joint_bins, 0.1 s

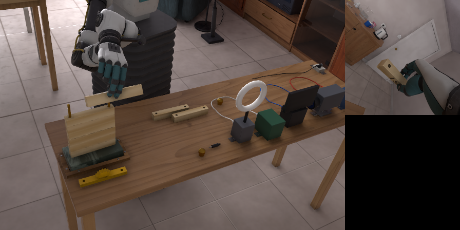R joints 41 38 100 3 -76 9, 582 -531 353, 34 -48 -81, 84 -23 49, 19, tips 14 33 125, 22 67 125, 3 67 125, -10 40 66, -21 39 60. Torso joints 299. Base. Camera 1279 -999 968, -54 55 -63, 67 74 8

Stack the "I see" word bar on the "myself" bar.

128 128 128 128 128 128 12 128 128 128 128 128 128 128 128 128 128 128 128 128 128 128 128 128 128 128
